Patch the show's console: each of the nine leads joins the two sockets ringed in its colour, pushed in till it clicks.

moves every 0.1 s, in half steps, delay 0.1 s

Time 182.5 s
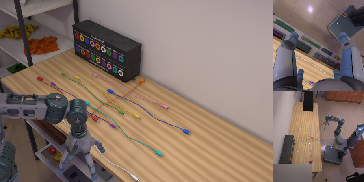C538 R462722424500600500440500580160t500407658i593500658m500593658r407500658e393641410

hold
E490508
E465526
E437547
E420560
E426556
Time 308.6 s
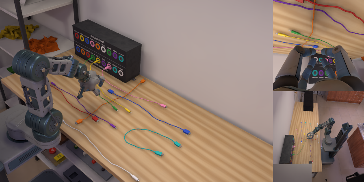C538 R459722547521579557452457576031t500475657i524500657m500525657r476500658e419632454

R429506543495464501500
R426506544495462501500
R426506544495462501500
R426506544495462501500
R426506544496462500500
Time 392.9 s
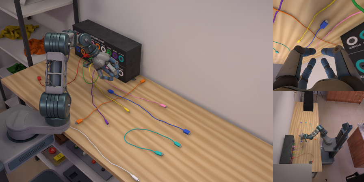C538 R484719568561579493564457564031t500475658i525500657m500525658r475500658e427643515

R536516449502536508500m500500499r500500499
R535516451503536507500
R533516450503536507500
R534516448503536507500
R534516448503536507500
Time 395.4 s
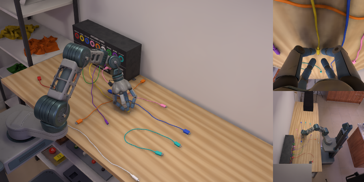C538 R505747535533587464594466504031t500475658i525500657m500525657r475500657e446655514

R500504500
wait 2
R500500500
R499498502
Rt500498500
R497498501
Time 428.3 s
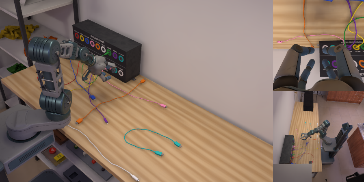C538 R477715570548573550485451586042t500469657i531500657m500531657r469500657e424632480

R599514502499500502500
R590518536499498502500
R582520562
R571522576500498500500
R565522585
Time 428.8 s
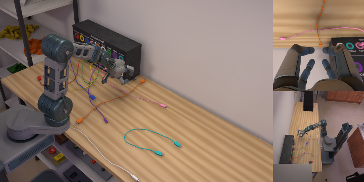C538 R502719572546574549484452587042t500469657i531500657m500531657r469500657e435634491

R563520588501498498500
R563522585501496498500
R561522584
R555526576500498500500
R543530564
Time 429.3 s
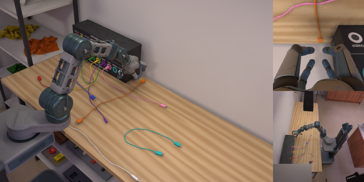C538 R520725594544574550482453586042t500469657i531500657m500531657r469500657e450644512

R529530544
R516526524
R503518511
R500508504
hold
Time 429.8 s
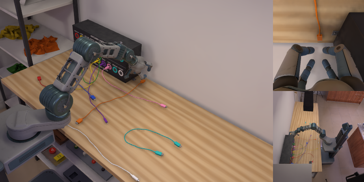C538 R528732604544574550481453586042t500469657i531500657m500531657r469500657e456652522

hold
hold
hold
R500508500504498498500
R499518502509494494500
R499532502513492489500
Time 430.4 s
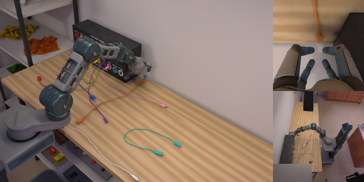C538 R528734604545573552480451585042t500469657i531500657m500531657r469500657e456652522

R496540502515490488500
R497548501512492491500
R499550502509494494500
R500540500
R500524500
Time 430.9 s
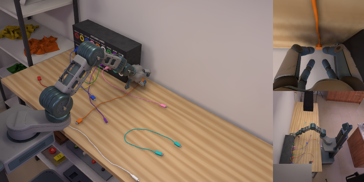C538 R527745605547563562470446578042t500469657i531500657m500531657r469500657e460657522

R498510499
hold
R500504500
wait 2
R500504500i501500501
Rt500505500i496500500m500495500r505500500
R500506500t500511500i489500500m500489500r511500500
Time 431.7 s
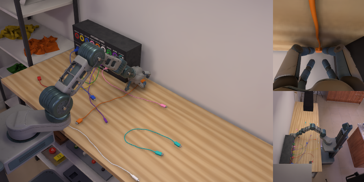C538 R527747605547563562470445578041t500470657i530500657m500531657r469500657e461659523

Rt500511500i489500500m500489500r511500500
R501504503t500498500i503500500m500489500r511500500
R501506503t500506497i493500497m500496498r504500498
Rt500514493i481500490m500488492r513500492
R500508500t500521489i471500484m500479485r521500485
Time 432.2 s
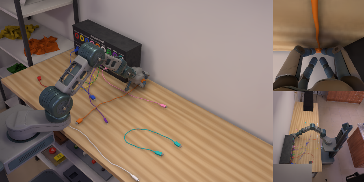C538 R527747605547563562470445578023t500475658i525500657m500517657r483500657e461659523

Rt500522489i469500483m500479486r521500486
Ri470500483m500485490r514500490
Rm500486491
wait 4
R502496501
R502486501
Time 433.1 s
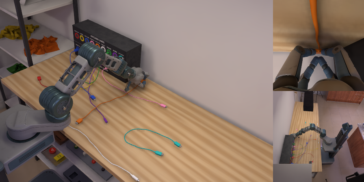C538 R527748605546563562470445578013t500477657i524500657m500509651r491500651e461659523

R502470501
R498454499t500518491i473500485m500489493r510500493
R498440496t500512495i481500492m500497499r503500499
R496428491t500509496i486500494m500502501r498500501
R492418479500502500500
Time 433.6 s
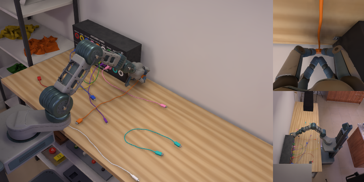C538 R527737604547563562470445578014t500477657i525500657m500510651r490500651e459655521

R487412468t500510496i483500492m500498499r502500499
R481410458500504500500t500513495i480500491m500494497r505500497e462454439
R476410450t500515493i477500488m500491495r508500495
R470410446500502500500t500517492i474500486m500490494r510500494
R462414446499502502500t500518491i471500484m500488492r512500492
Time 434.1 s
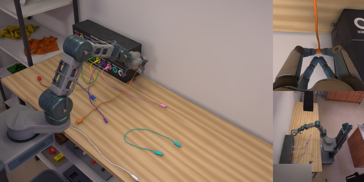C538 R522713594548563561472445579014t500477657i525500657m500510651r490500651e449642507

R454418448t500520490i469500482m500486491r515500491
R447420449500500500500m500486491r514500491
R441424450500498500500
R436428451i469501482
R433430452499498502500
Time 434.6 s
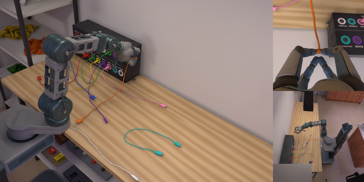C538 R508692581548563561472445579013t500478657i524500657m500509651r491500651e434633488

R431430455499498502500
R423436465500496500500
R412446479
R402462499
R396476516499498502500e497510475
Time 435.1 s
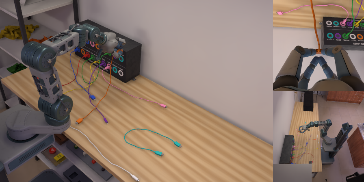C538 R487675572547562562470445578013t500478657i524500657m500509651r491500651e421632471

R395488530
R396494535497498501500i469501482
R396496540i468501482
R395498541500498500500i468501481
R396498540500498500500i468501481
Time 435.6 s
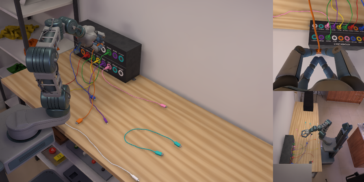C538 R460672580546563563469445578013t500478657i524500657m500509651r491500651e423635469

R396500540i469501481
R399510546i468501481
R406524555i469502481
R419540560t500517491i472502484m500489493r511500493
R429554562t500511495i480502490m500497498r503500498
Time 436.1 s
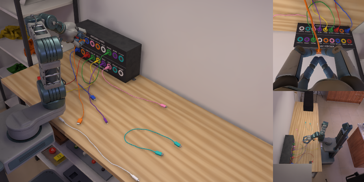C538 R436675591545563563469445577013t500478657i524500657m500509651r491500651e424635488

R438562563t500509496i483502492m500501500r499500500
R441566565500502500500t500511495i480502490m500497498r503500498
R443568566t500514494i476502488m500493496r507500496
R445568567t500516493i473502486m500490494r510500494
R446568565502502501500t500518491i471502483m500488492r512500492
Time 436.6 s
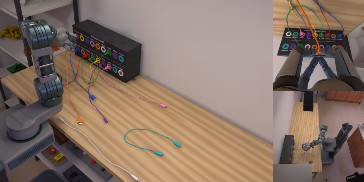C538 R418693610547563562470446578014t500477657i524500657m500510651r490500651e410631508

R446568565t500520490i468502481m500486491r514500491
R447568568500502500500i468502481
R454570568i469502481
R466572571500502500500i468502481e449540584
R480574575502504501500i468502481
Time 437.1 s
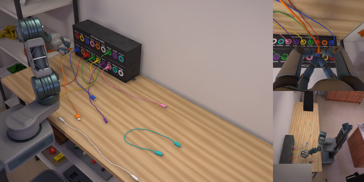C538 R405711628548563561472446579013t500478657i524500657m500509650r491500650e393636531

R502576574502504501500i468502481
R517572576502504501500i468502481
R530562570500504500500i468502481
R536550564500504500500i468502481
R537534558i468502481
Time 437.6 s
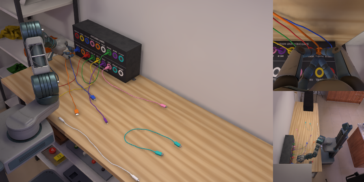C538 R407728646551563558475446580013t500478657i524500657m500509650r491500650e385649553

R538520549i468502481
R532508536i468502481
R523502524i468503481
R511500513t501517492i471503484m500489494r510500494
Rt501511496i480503490m500497499r503500499
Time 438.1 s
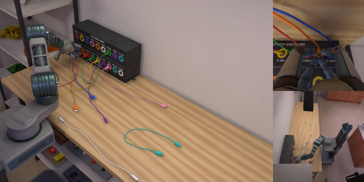C538 R416734657551563558476446580013t500478657i524500657m500509650r491500650e388656562

R502500501t501508497i484503493m500502501r498500501
Ri484503493
Ri484503493
Ri484503492m500499499
Ri484503492
Ri484503492
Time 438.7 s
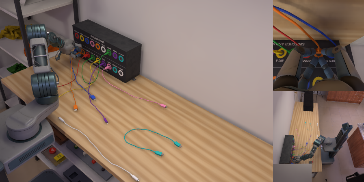C538 R416734658551563558476445580017t500476658i525500657m500512652r488500652e388657562

Ri484503493m500499500r501500500
Ri484503493
Rt501511495i481503491m500496498r504500498
R502500504501502503500t501514493i476503487m500491495r508500495
R506500506501504503500t501515493i475503487r509500495
R506500509i475503487
R506498509501502503500i475503487
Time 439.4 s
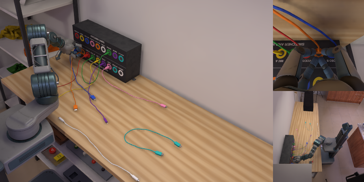C538 R417734658551564558478445580014t500477657i524500657m500510651r490500651e388657563

R506498506t501514494i475503487
R507500504t501514494i475503487
R504500505t501514494i475503487
R503500507i475503487
R504500505502500501500i475503487
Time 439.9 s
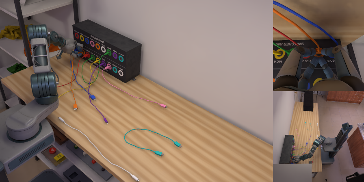C538 R418734660551564557479444581014t500477657i524500657m500510651r490500651e389658564

R506502506503500502500t501516492i473503485m500490494r509500494
R507502507500500500500t501519490i469503481m500486491r514500491
R506502509496500495500t501522488i465503478m500482488r518500488
R508504510t501525487i461503474m500479485r521500485
R510504511503502499500t501527484i458503470m500476481r524500481
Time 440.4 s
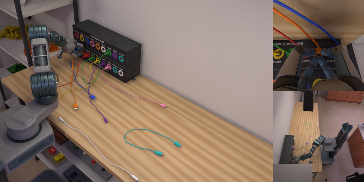C538 R419734661551564557479445581013t500477657i524500657m500509651r491500651e389659565

R511500509t501530481i455503465m500473477r527500477
Rt501530482i455503466
Ri455503466m500473478r527500478
R509502508t501529482i455503465
R509502508504500498500t501529482i455503465
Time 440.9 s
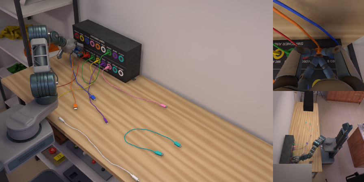C538 R419735661552564557479445581011t500478656i524500656m500509650r492500650e389659565

R507500504514498492500t501529482i455503465
R504500500524496484500t501529483i455503466
R503500499530496478500t501529483i455503466
R503498499531500477500i455503465
R502498501529502476500t501529482i455503465
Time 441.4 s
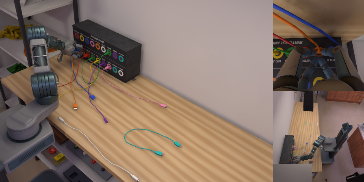C538 R419735661555554564474439575011t500478656i524500656m500509650r492500650e386660564

R502498501528502477500i455503465
R507498507t500530481i456500467
R512496515505498496500
R516494517
R519496519503500499500
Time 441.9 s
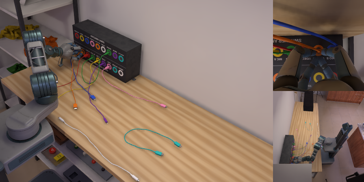C538 R418735660562534571464432564011t500478656i524500656m500509650r492500650e380667567

R517500518
R516498517
R516500519
R516500519
R517500518
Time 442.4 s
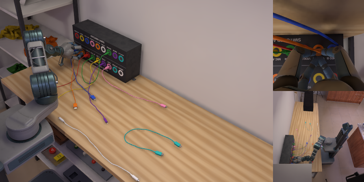C538 R419734661561535571464432564011t500478656i524500656m500509650r492500650e381667568

hold
hold
R512500512
R506500506503500499500
R502500501501500498500
R498500496500500500500
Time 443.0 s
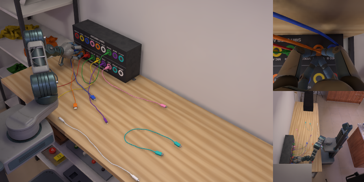C538 R419734661561535571464432564011t500478656i524500656m500509650r492500650e382667567

R498500496
R493498496
hold
hold
hold
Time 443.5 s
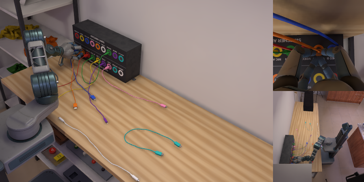C538 R419734661561535571464432564011t500478656i524500656m500509650r492500650e381666567

R495498497t500527484i459500471m500477482r523500482
R496498500t500513493i476500487m500493495r506500495
R500498500t500497500i499500498m500515505r485500505
R501498503t500491502i508500501m500523507r477500507
Rt500491501i508500501m500520506
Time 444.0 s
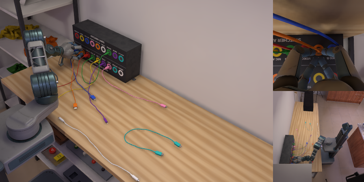C538 R419734661561535571464432564021t500475656i526500657m500515653r485500652e381666567

Rt500492501i508500501
Rt500497500
R501500498t500500501
Rt500502500m500502501r498500501
hold
hold
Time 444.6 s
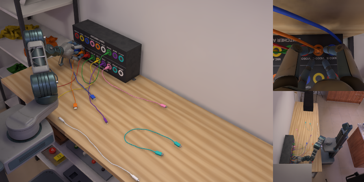C538 R419734661561535571464432564044t500468658i534500658m500531657r469500657e381666567

Ri500500501
R500498500i499500500
R496494495m500502501r498500501
R491490488497500501500i498500500
R484484481492500505500m500501500r499500500
R481478477487500511500i499500500m500500499r501500500
R481472477481500516500
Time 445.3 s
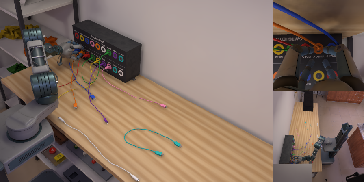C538 R417732659560537570465433565045t500468657i532500658m500532658r467500658e381663565

R481468470476502520500m500499500
R481464458475508522500
R485464444478516521500
R491468431482526517500
R499472422488532512500i499500500
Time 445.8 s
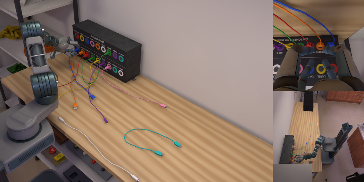C538 R412724648555560558480442579044t500468657i532500658m500532658r468500658e385649555

R502476419492536505500
R505478419496538502500
R505480419496540502500
R505480419496540502500t500501500i499500500m500499500r501500500
R507480420496540502500
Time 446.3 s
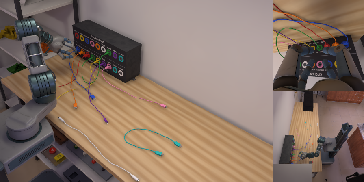C538 R412718627565567535510446584044t500468657i531500658m500532658r468500658e382644548

R509482421497540501500
R512486423497540501500
R512490427499538502500
R516494432499538502500
R519500434499540502500e491492504
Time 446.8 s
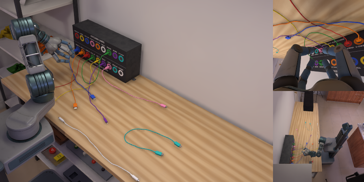C538 R414714606571569510539448576042t500469657i530500658m500531658r469500658e380642545

R520504440499540502500e487490506
R521506443499538502500e490494508
R526510446499538502500e495496509
R527512448499538502500e500498512
R526514450500538500500
